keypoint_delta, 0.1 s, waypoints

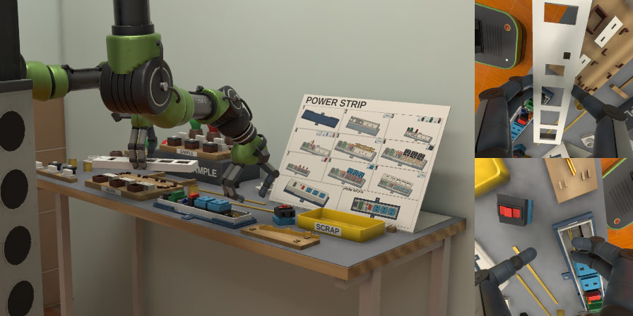R 31 392 1573, 3 100 1, -85 3 -52, 47, tips 0 -33 130, 12 32 131, -12 32 131. L -238 337 1767, 0 100 -1, 25 1 97, 51, tips 0 33 145, 12 -36 146, -12 -36 146. Base. Camera 444, 0 18 98, 100 0 0

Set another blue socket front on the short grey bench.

R436506515487501514501498483t500501500i500500500m500500500 L499500500498499487505500515t500467488i500530492m500530491 B500500500
